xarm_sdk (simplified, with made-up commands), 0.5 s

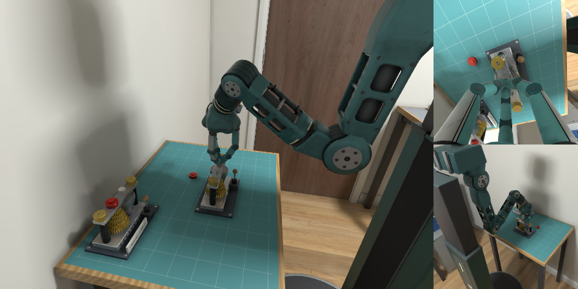R 389 -71 115, 1 0 -100, -64 77 -1, 0, tips 0 -7 153, 6 4 152, -7 4 153. Base. Camera 290 498 461, 16 -87 -47, -98 -20 3
arm.set_servo_cartesian([388.7, -70.9, 115.2, -179.4, 0.4, -140.3])
arm.set_gripper_position(0)
arm.move_thumb(0.0, -7.3, 153.1)
arm.move_index(6.2, 3.6, 151.9)
arm.move_middle(-7.0, 4.0, 153.0)
base.move(0.0, 0.0, 0.0)

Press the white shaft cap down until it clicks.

arm.set_servo_cartesian([388.6, -71.0, 110.8, -180.0, -0.1, -140.2])
arm.move_thumb(0.0, -4.9, 150.8)
arm.move_index(2.3, 1.6, 149.5)
arm.move_middle(-2.1, 1.1, 149.7)
base.move(0.3, 0.0, 0.0)
